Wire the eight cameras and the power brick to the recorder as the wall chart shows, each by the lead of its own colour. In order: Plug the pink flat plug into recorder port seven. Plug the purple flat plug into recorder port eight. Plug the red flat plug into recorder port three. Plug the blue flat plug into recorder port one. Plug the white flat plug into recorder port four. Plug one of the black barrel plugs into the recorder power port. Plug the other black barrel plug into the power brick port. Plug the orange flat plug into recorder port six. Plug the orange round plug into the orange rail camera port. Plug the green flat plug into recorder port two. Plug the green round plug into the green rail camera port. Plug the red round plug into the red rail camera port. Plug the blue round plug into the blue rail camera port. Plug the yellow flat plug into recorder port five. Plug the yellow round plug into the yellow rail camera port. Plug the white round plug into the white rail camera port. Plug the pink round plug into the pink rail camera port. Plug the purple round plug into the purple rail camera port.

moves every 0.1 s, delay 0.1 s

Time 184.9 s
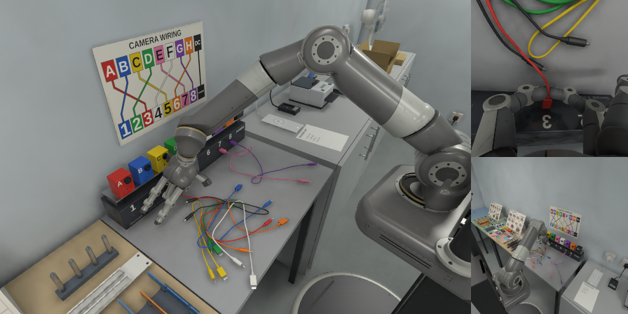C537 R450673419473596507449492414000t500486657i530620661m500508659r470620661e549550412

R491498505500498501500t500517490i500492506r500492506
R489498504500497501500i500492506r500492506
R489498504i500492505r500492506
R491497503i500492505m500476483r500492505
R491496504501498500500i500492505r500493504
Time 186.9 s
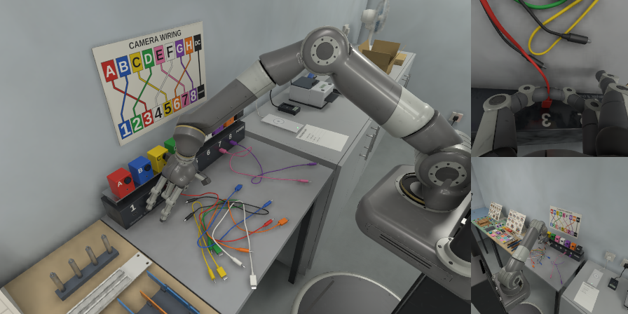C537 R449673419472596507450491414000t500487656i530598675m500507659r470598675e549550413

R499500501500501500500t500491502i500521487m500513501
R501499501t500490503i500517488m500515502r500516489
Rt500491503i500512491m500510502r500511491
R502500500t500495501m500504501
R502498500t500499500
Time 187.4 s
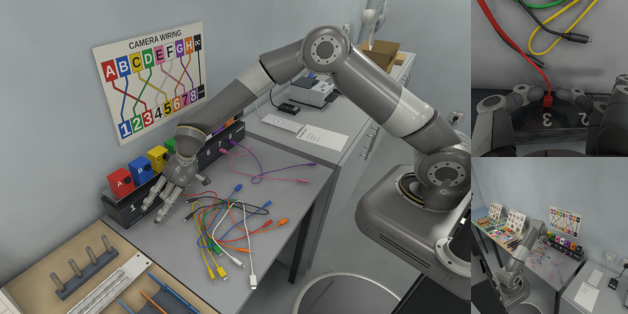C537 R449673419472596507449491414022t500476659i530623658m500521660r470623659e550550412

R502493499500501500500i500502498m500499500
R502488498
R503483497500501500500t500501500
R505480497
R505484498500501500500
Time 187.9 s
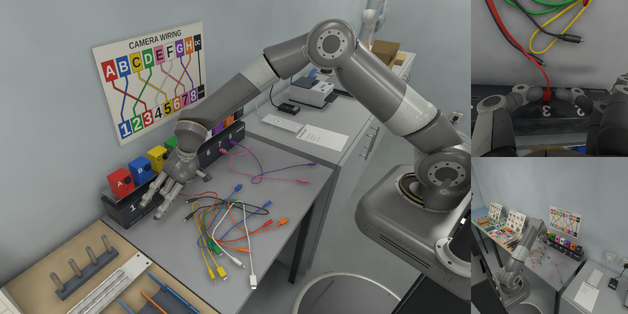C537 R451666418472596507448491415020t500477658i530623659m500521660r470624657e553545411

R502493499
hold
hold
hold
hold
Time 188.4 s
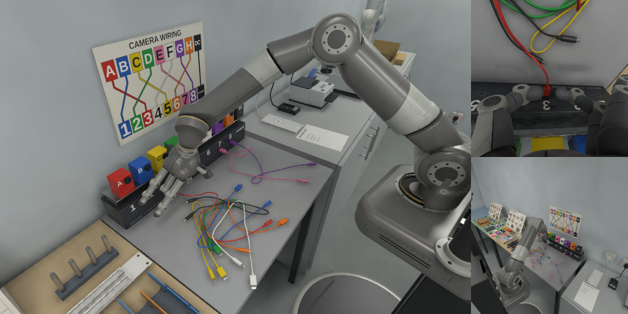C537 R451664418472596508447491415020t500477658i530623659m500521660r470624657e554544411

R504500500500501499500t500497500m500503500
R509500499500503499500
R516499498500508500500
R523499497500513500500t500499500
R532499496501521500500
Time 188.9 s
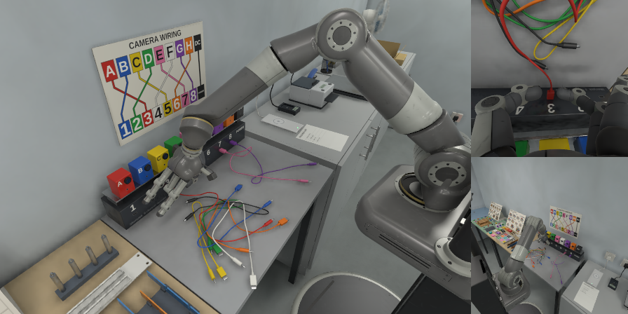C537 R458664417473596511438491422025t500474658i530623659m500523660r470624657e556539407

R541499495501530499500
R544499494501535499500
R543499495501538499500
R542499498500539498500
R541499503500539498500
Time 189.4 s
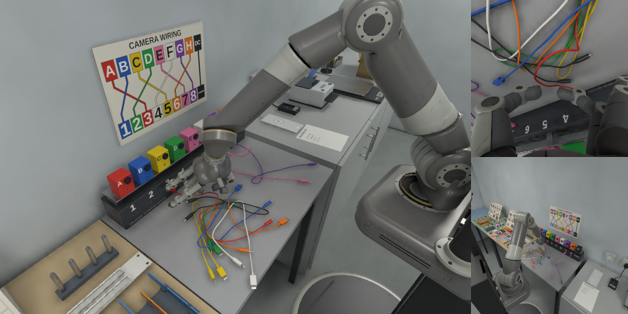C537 R481663415486596525403492478026t500474658i530623659m500524660r470624657e562529389

R539499512500539498500
R536499521500539498500
R530501532500536498500
R522503538500530498500
R514508531500520498500
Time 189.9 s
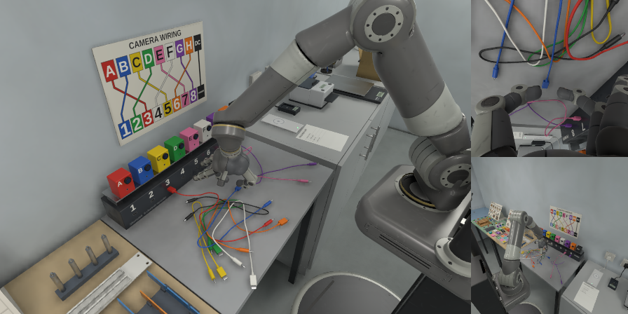C537 R500663429507596527411494545026t500474658i530623659m500524660r470624657e562528388

R509513520500510499500
R504512509500504500500
R501509503
hold
R500501500
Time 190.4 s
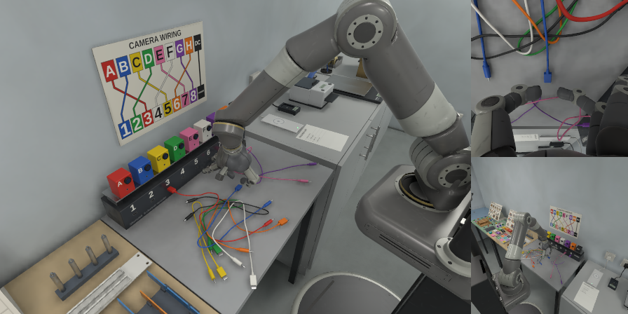C537 R502669434510596526416495554026t500474658i530623659m500524660r470624657e559532391

hold
hold
R501508499499498501500
R501516498498497501500
R501518499
R500515500
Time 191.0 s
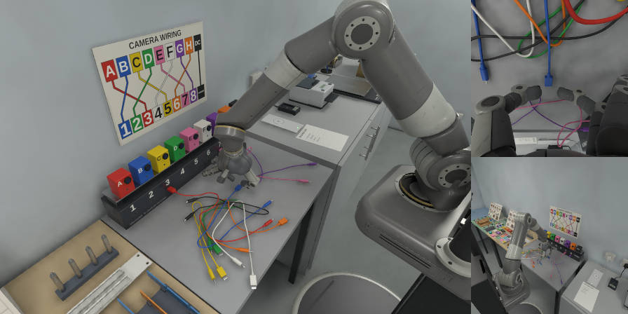C537 R502674434509597524414495551026t500474658i530623659m500524660r470624657e557534392

R500511500
R500508500
R500505500
R500503500
hold
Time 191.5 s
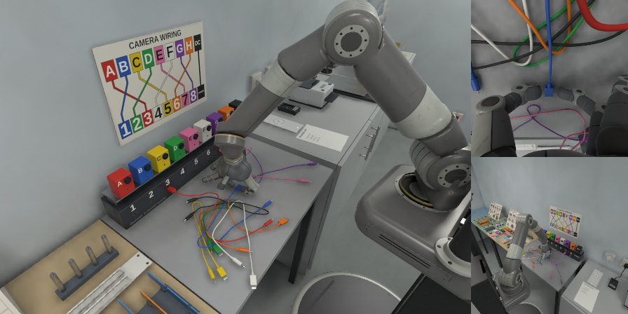C537 R502678434509597524414495551026t500474658i530623659m500524660r470624657e555536393

hold
Rt500505500i500502498m500496500
Rt500506500m500495500
Rm500495500
Rt500504500m500495500
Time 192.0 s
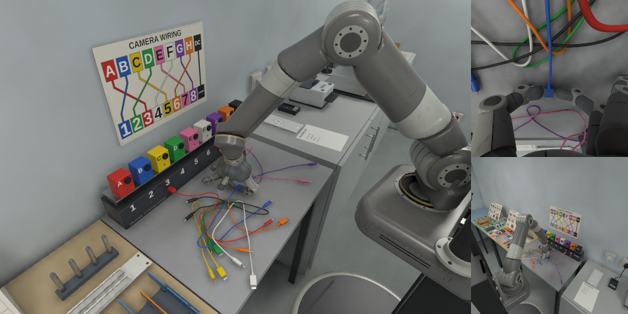C537 R502679434509597524414495551017t500479658i530622659m500519660r470624657e555536393

Rt500503500m500495500
Rt500503500m500495500
Rt500500498m500497498
Rt500503497i500499500m500492495r500494505
Rt500506495i500495504m500488492r500493506
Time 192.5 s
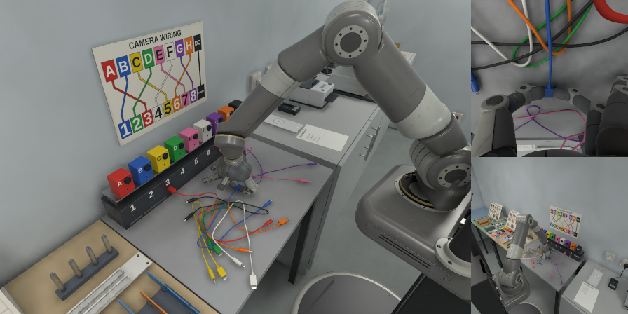C537 R502679434509597524414495551013t500480658i530621660m500516660r470624658e555536393

Rt500507496i500492506m500488493r500493506
Rt500509496i500493505m500487494r500492506
R501499500i500494504r500492506
R501497500i500495504r500492506
R502495500r500492505
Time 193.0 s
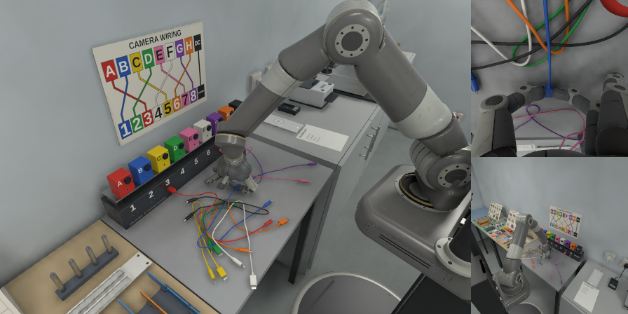C537 R502677434508597525414494551010t500481657i530610669m500515659r470612667e556535393

R501492500r500492505
R500488500r500492505
R500485500i500499500r500492505
R501483500
R500483500
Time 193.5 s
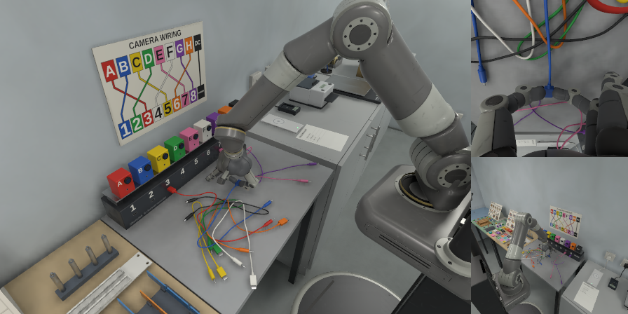C537 R502671434508597525414495551010t500481657i530604673m500515659r470600674e559532392

R500485500
R500489500
R500494500
hold
hold
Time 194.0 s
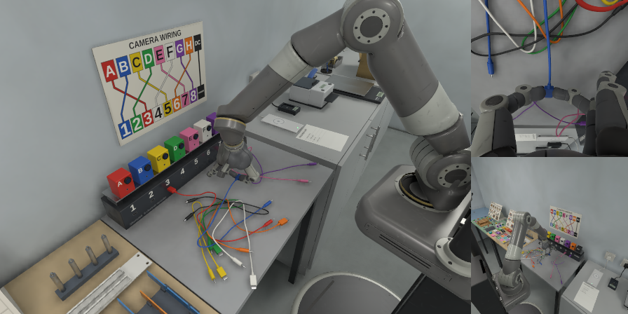C537 R502666434509597524414495551010t500481657i530601675m500515659r470599675e562529392

R501495495500498500500t500510495i500507495m500484491r500501499
R501489489500495500500t500515491i500508495m500476485
R502483483501493500500t500516491i500507495m500475484
R502479479501492500500t500517490m500474483r500498500
R501475475501490500500i500504497r500497501
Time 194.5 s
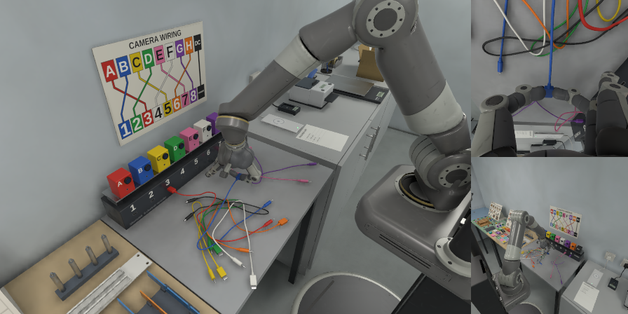C537 R503659427506596526410494542010t500482657i530603673m500515659r470599674e568524388

R500472472501488500500r500496501
R496471467501484500500r500497501
R490471464501481500500
R483474464501479500500
R477478464500476501500
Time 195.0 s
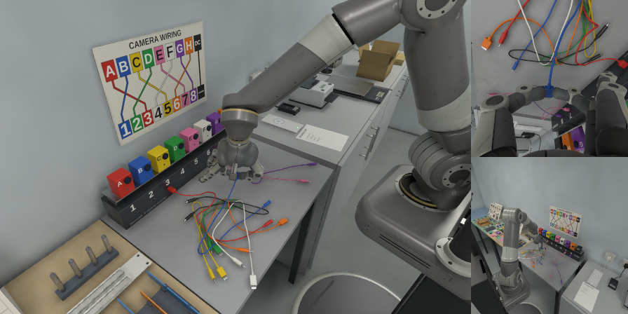C537 R498643409496596529401492511010t500482657i530602674m500515659r470595676e579517381

R474479463500474501500
R472480463500474500500
R467488466499474500500
R461497471499474500500
R457508479499475500500
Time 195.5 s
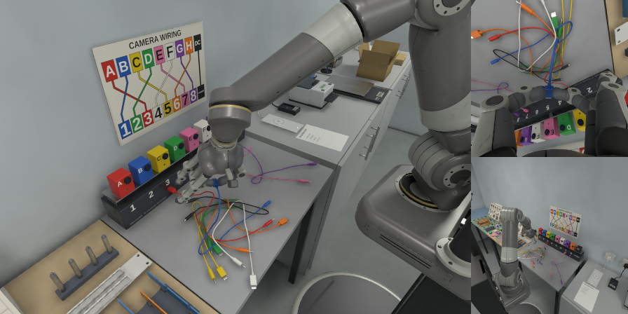C537 R481635389482596522408492461010t500482657i530602674m500515659r470595676e577518380

R456516485499475500500
R457520489499475501500
R459520491499477501500
R461522494499479501500
R463525496499481500500
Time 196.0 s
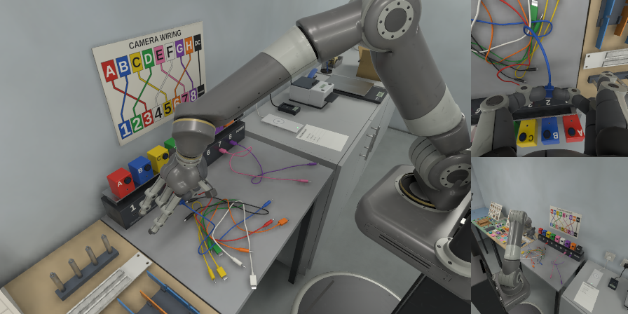C537 R457645382476596512435493424010t500482657i530602674m500515659r470595676e559531385

R467527501499486500500
R473527505499492500500
R478527506500495500500
R480525508500496501500
R482523509500496501500
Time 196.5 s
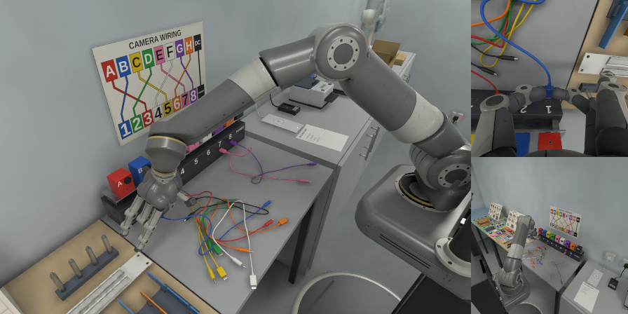C537 R442660383476597507449493414010t500482657i530602674m500515659r470595676e546547390

R483520509501496501500
R485517509503497503500
R486514509504499504500
R488511508504500504500
R490509507504499504500
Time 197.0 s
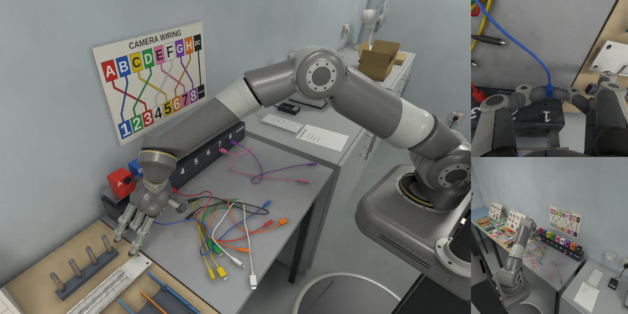C537 R433669388472595510453496412010t500482657i530602674m500515659r470595676e540556390

R495506504
R499501502501500502500
hold
hold
hold
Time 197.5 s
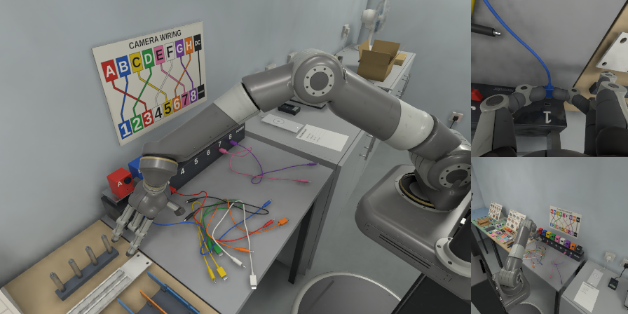C537 R432670389469594512454496411010t500482657i530602674m500515659r470595676e539556389

hold
hold
hold
hold
hold
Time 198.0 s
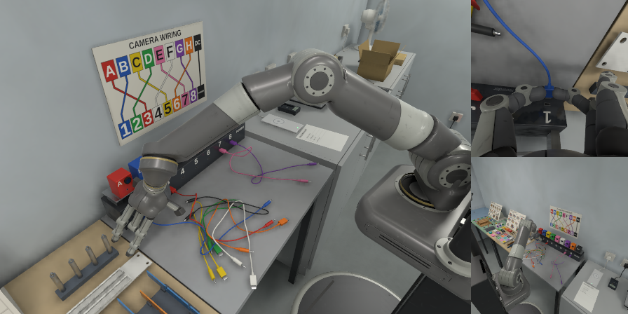C537 R432670389469594513454496411010t500482657i530602674m500515659r470595676e539556389

hold
hold
hold
hold
hold
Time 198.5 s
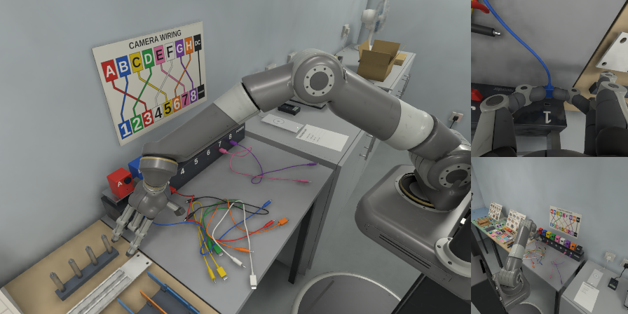C537 R432670389469594513454496411010t500482657i530602674m500515659r470595676e539556389

hold
R494499504500499500500
R489499507
R490500507500499500500
R494500504
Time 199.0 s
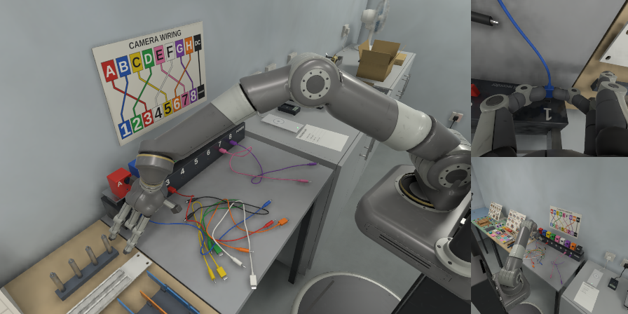C537 R428670392469594512455497411010t500482657i530602674m500515659r470595676e538560390

R496499503500500501500
R496499502
R496500503
R497500503
R497500503
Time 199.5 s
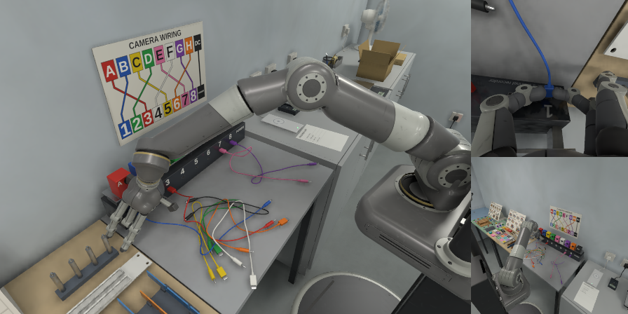C537 R426670393468594512455496411009t500482658i530602674m500515659r470595676e537561391

R496500504
R495500504
R495500504
R496500504
hold
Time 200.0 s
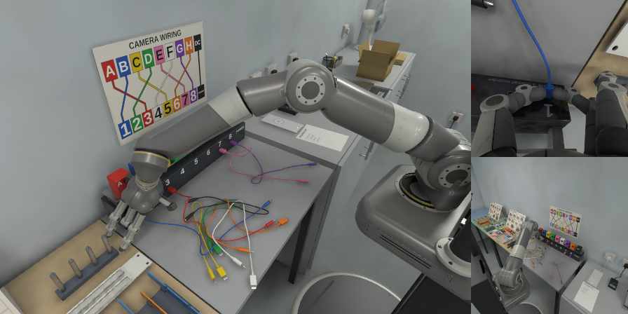C537 R426670393468594512455496411009t500482657i530602674m500515659r470595676e536562391

hold
Rt500509495i500503498m500486493
Rt500499500i500501500m500499500
Rt500498500m500501500
Rt500497500m500503500
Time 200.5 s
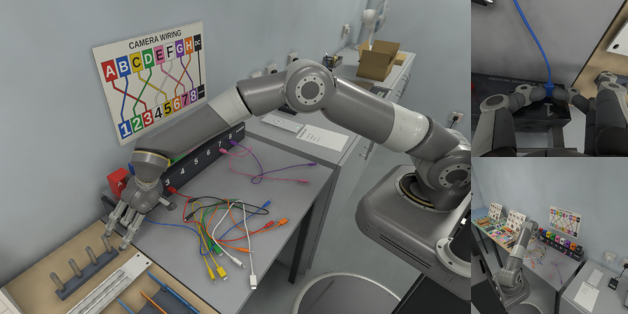C537 R425670394468594512455496411010t500481657i530602674m500515660r470595676e536563391

hold
Rr500502499
R505500496498504499500i500504498m500501500r500505498
R514501490494513497500m500501500
R516503489493514497500i500506496r500508496
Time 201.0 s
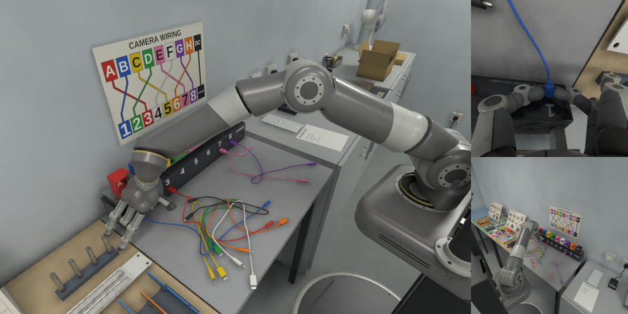C537 R428670392471595511447493416015t500479657i530605672m500518660r470598674e537562391

R509506494496507499500i500508495r500511494
R503508499499502500500t500505500i500520485m500495500r500525483
R501507500
R500503500
R499500500t500504500m500495500
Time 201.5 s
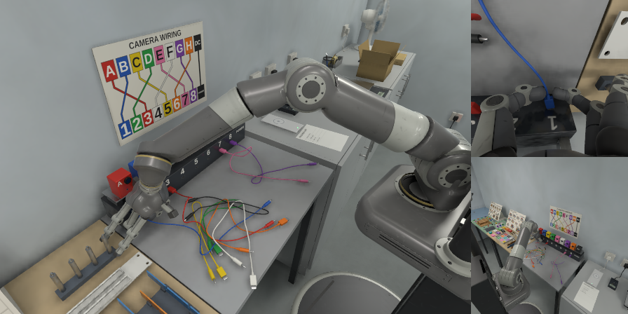C537 R430674391472596510441491419007t500483657i530621660m500514660r470623658e537562390

R497499499m500495500
R496498498500499500500t500503500
R495498499t500498500m500495500
R495497501500499500500t500506497i500501499m500490495r500497502
R494498502500498500500t500512493i500497502m500481488r500493506
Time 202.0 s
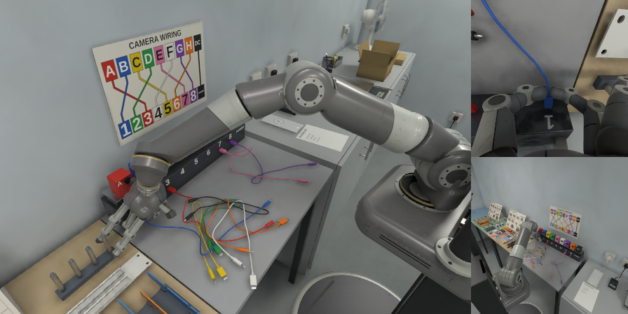C537 R428673389473596509442491419002t500483658i530622659m500509660r470624657e536563390

R494498504t500519489i500493505m500475481r500493506
R493498505500498500500i500492507r500492506
R492498505i500494504r500492506
R491498505i500497502r500492506
R493499504500498500500i500496503r500492505
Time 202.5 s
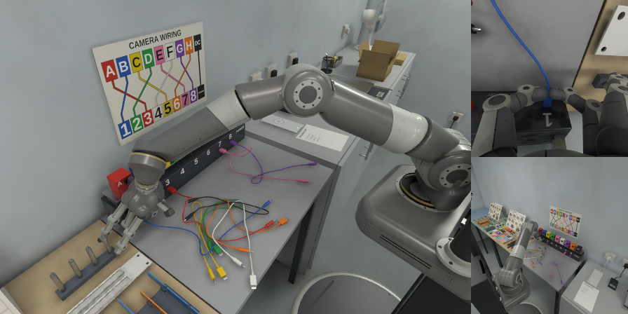C537 R427673390473596508444491418000t500486656i530610668m500508659r470613666e535565391

R493498503i500493504r500492505
Ri500495503r500492505
Ri500498501r500492505
Ri500497502r500492504
hold
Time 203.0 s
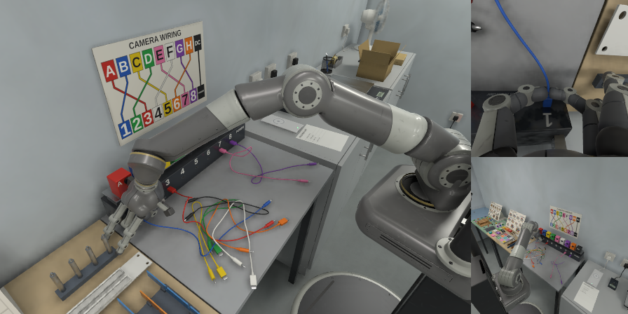C537 R427673390473596508444491417000t500486656i530604672m500508659r470599674e535565391

R495499503t500514492i500498501m500478485r500500499
R498500502501500501500t500506496i500509494m500491493r500513493
R500500501501501500500t500495500i500516489m500507499r500517490
R501500501500501500500t500492502m500512501r500521486
R502500500500501500500t500491502i500512491m500513501r500515489
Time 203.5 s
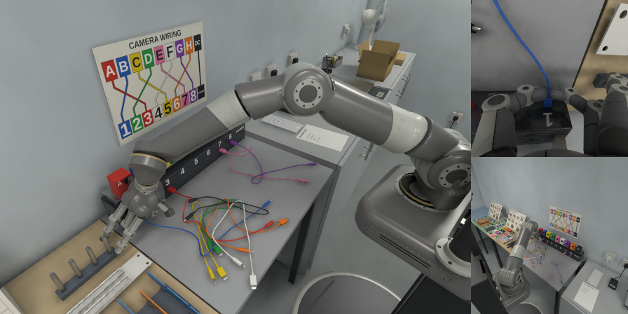C537 R427673390472596509443491418007t500483656i530615665m500513658r470614666e536564390

R503500500t500492502i500509492m500510502r500511491
R502500499t500497501m500504501
R501498499t500499500m500500501
R501493500t500501500i500505496m500499500r500504497
R502487502
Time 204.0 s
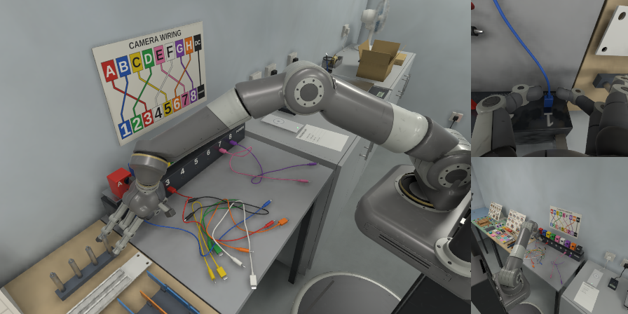C537 R428672390472596509443491418021t500477658i530621660m500521660r470622660e536562390

R504483506r500503497
R507484509i500501499
R509487512499498500500
R510490514500496499500
R509494511500496499500
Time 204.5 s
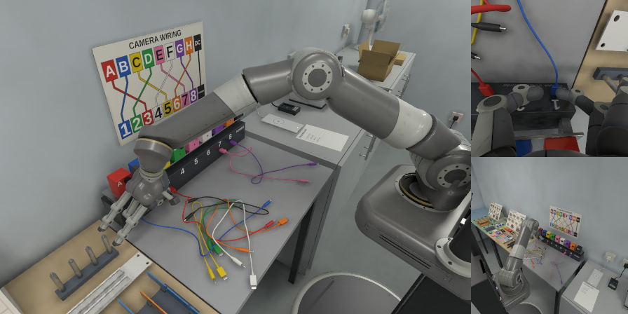C537 R432664396472596509446492417020t500477658i530625657m500521660r470625657e541555394

R504498504
R501500501500500500500
hold
hold
hold
R503498498t500497500m500503500
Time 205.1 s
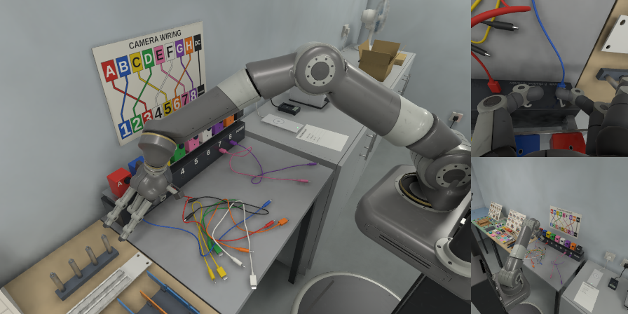C537 R433663397472596508447491416020t500477658i530625657m500521660r470625657e541554395

R507495496
R512490493
R519486488m500501500
R529479481
R538472476500499500500
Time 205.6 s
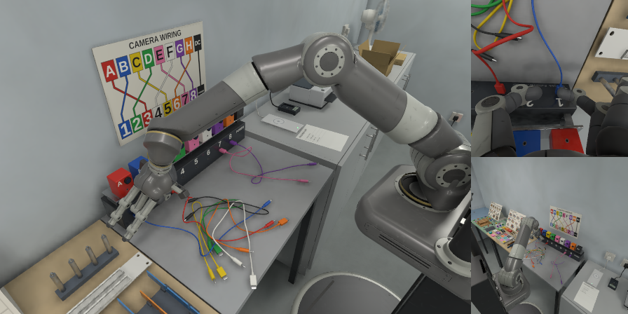C537 R440658392472596508447491416025t500475658i530625657m500524660r470625657e548543393

R543468474500494499500
R545468474500487499500
R544471475500477499500
R543475475501469498500
R542485476501464498500
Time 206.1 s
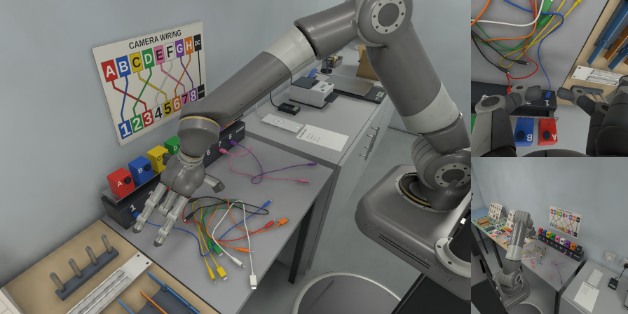C537 R464642378470595501471492405026t500475658i530625657m500524660r470625657e570524393

R541496475500461498500
R538507476500460499500
R536516478500460499500
R535522479500460499500
R534524479500460499500
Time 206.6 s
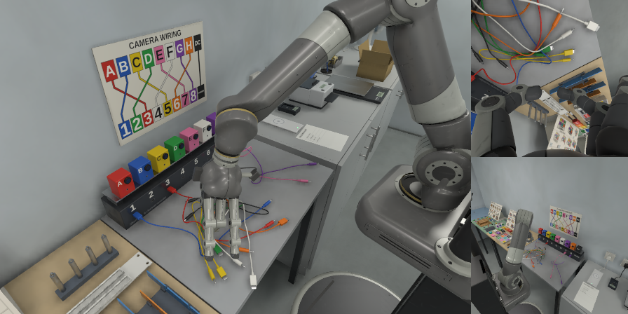C537 R486644364477596483544495410026t500475658i530625657m500524660r470625657e578521404

R535526478500461499500
R536527477499462500500
R536528477499466500500
R534529479500471500500
R526528483500481500500
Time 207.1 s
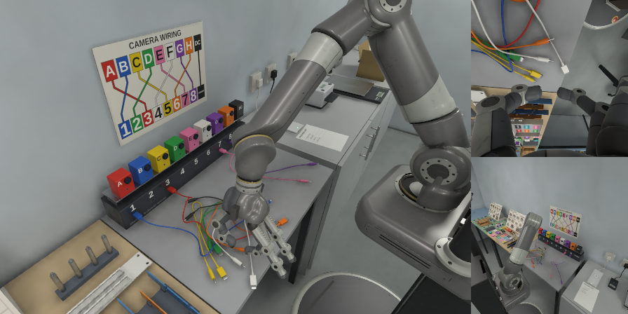C537 R506659352493596473592495461026t500475658i530625657m500524660r470625657e571529414

R516523490500490499500
R507516496
R502510499
R501504500
hold
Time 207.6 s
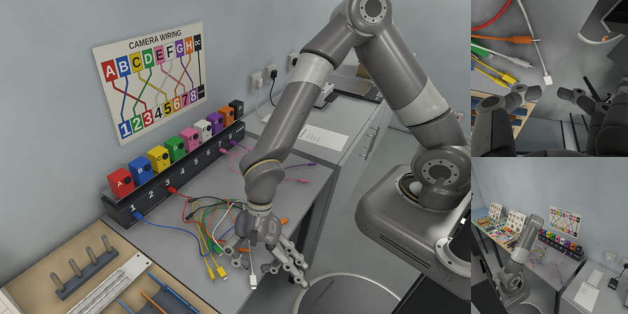C537 R512669348498596473597495475026t500475658i530625657m500524660r470625657e566533414

R500500501
hold
hold
hold
R499502499500494500500
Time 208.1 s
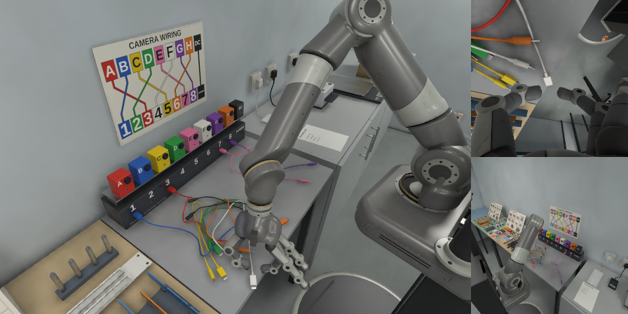C537 R512669348498596473596495474026t500475658i530625657m500524660r470625657e566533414

R498505498500489500500
R498506499499488500500
R499506500499488500500
R499506500500488500500
R499507500500488500500
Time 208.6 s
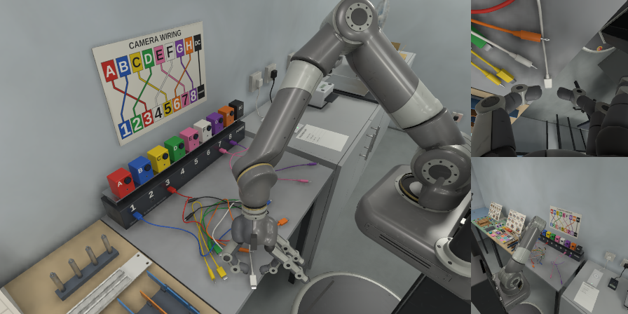C537 R512672348504596472600495497026t500475658i530625657m500524660r470625657e561540418

R500510500
R500512500500498500500
R500511500
R500509500
R500505500
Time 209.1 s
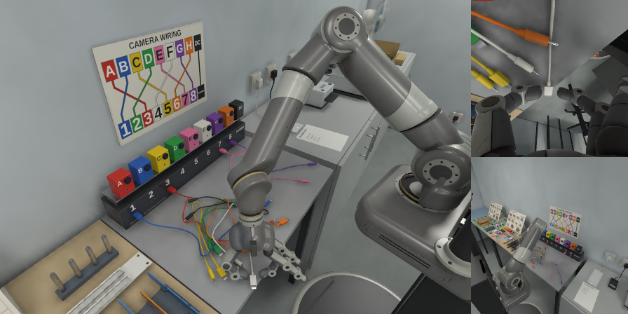C537 R512678348506596472600494504026t500475658i530625657m500524660r470625657e557544419

R500503500
hold
hold
Rt500505500m500496500
Rm500495500
Rt500505500m500495500
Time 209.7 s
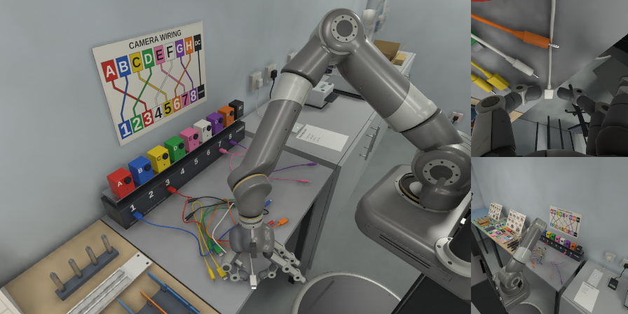C537 R512679348506596472600495503023t500476658i530625657m500522660r470625657e557545419

Rt500504500m500495500
Rm500495500
Rt500503500m500495500
Rt500499500m500499500
Rt500502498i500498502m500495497r500498502
Rt500505496i500494505m500490494r500493506
